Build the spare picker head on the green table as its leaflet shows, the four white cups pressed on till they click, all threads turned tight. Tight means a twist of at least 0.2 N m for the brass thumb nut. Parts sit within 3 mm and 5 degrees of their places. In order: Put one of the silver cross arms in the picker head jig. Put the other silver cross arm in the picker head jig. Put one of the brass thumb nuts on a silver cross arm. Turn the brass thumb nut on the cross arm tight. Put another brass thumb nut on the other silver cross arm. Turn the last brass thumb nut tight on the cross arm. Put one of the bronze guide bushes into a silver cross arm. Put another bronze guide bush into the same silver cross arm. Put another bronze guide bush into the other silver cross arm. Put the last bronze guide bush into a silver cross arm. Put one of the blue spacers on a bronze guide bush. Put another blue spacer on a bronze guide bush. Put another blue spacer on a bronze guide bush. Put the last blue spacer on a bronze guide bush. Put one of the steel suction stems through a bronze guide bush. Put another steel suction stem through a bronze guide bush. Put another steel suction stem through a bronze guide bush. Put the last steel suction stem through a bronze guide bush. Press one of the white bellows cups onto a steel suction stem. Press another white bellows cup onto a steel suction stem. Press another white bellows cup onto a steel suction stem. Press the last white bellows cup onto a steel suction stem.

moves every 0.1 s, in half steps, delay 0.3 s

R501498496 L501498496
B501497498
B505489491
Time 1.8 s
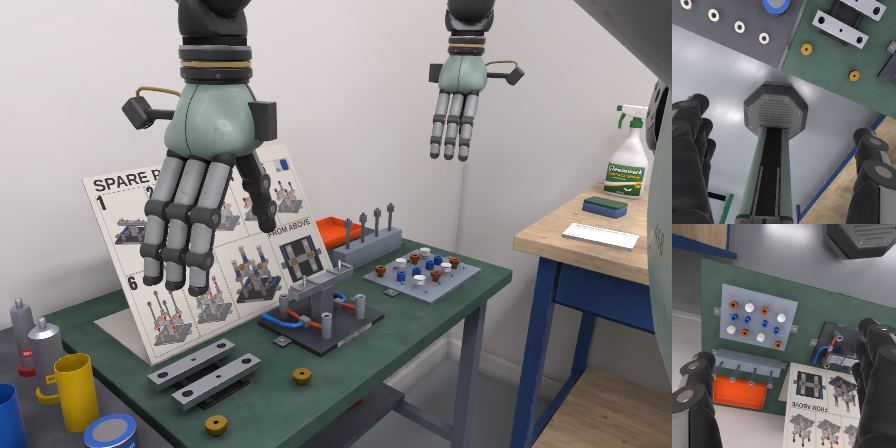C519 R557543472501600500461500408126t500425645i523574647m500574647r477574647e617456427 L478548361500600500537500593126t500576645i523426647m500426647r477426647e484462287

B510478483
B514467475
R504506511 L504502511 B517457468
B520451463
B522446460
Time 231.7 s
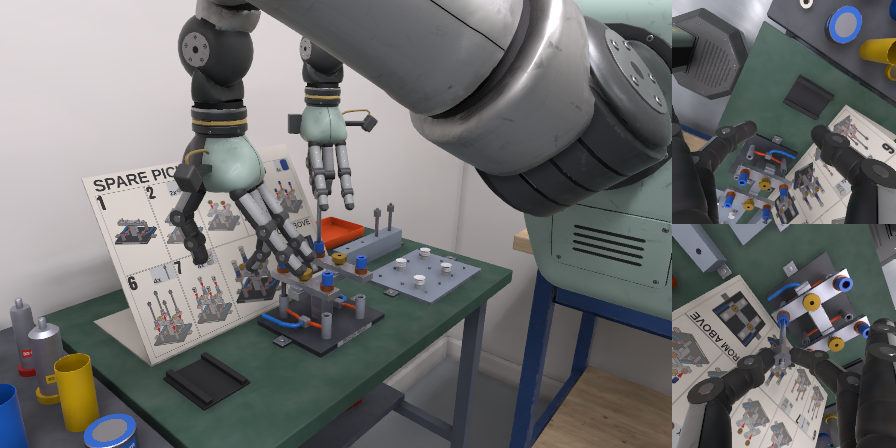C519 R497564466499600499533500406010t500484644i523584643m500512645r477590640e569472483 L471564390500600500403500525050t500535645i523401633m500467647r477404635e471473318

R504510501
R504508501
R504504501
hold
hold
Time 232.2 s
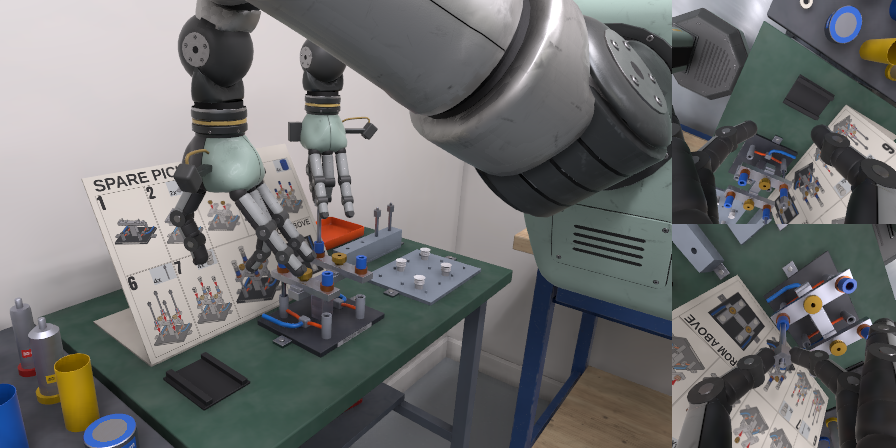C519 R497568466499600499533500406010t500484644i523584643m500512645r477590640e569474484 L471564390500600500403500525050t500535645i523401633m500467647r477404635e471473318

hold
R502510498
R502522498
R504530501
R504532501
R502532500
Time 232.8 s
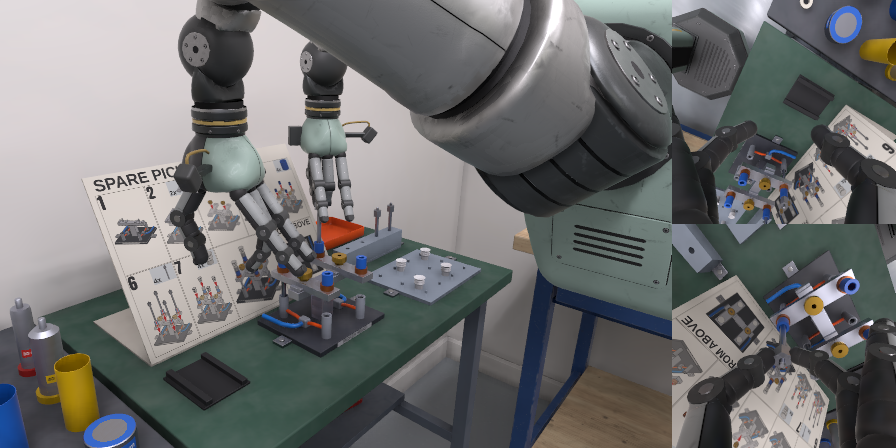C519 R497569466499600499533500406010t500484644i523584643m500512645r477590640e568475484 L472564390500600500403500525050t500535645i523401633m500467647r477404635e471473318

R502530500
R504526501
R504520499
R502518498
R502514500
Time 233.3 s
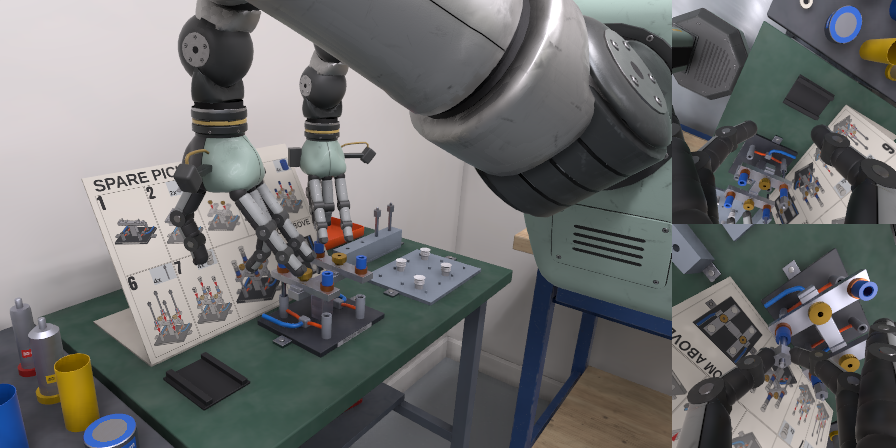C519 R497579466499600499533500406010t500484644i523584643m500512645r477590640e566480486 L471564390500600500403500525050t500535645i523401633m500467647r477404635e471473318

R504512501
R504512501
R504508501
hold
hold
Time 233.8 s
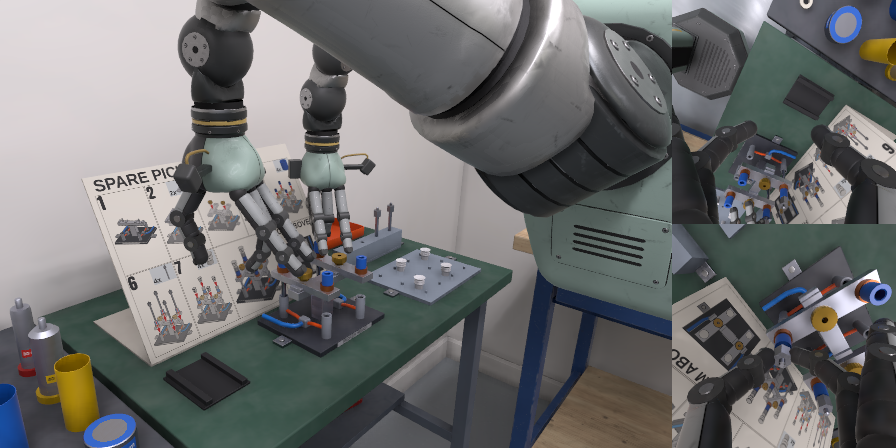C519 R497583466499600499533500406010t500483644i523584643m500512645r477590640e565483487 L471564390500600500403500525050t500535645i523401633m500467647r477404635e471473318

Rt500507497i500504498m500490496r500499500
Rt500502499i500501499m500497499r500499500
Rt500499500i500499500m500501500r500501500
Ri500499501r500499501
Rt500499500
R502494498t500499500m500501500r500500501
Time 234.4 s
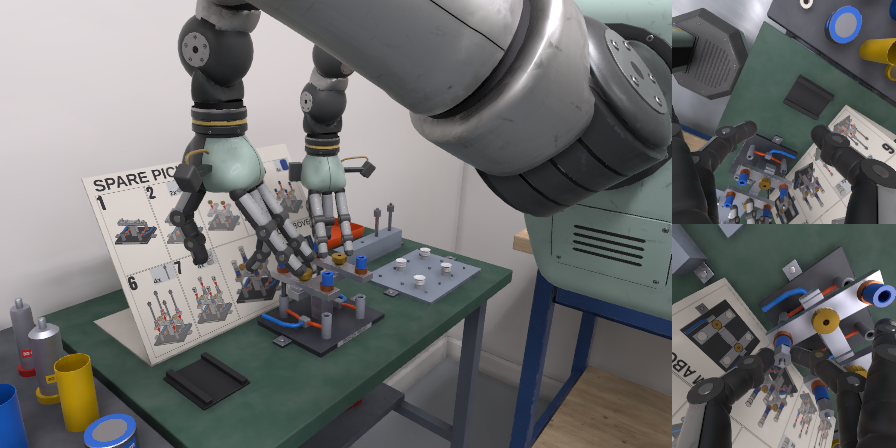C519 R497584466499600499533500406012t500483644i523585643m500513646r477588640e565484487 L471564390500600500403500525050t500535645i523401633m500467647r477404635e471473318

R504482501t500496500i500502499m500504500r500504498e500486492
R505472503t500492500i500508495m500509500r500507495
R513462517t500491500i500512491m500511500r500510492
R523458535t500494501i500508494m500508501
R538464561i500511491r500507494
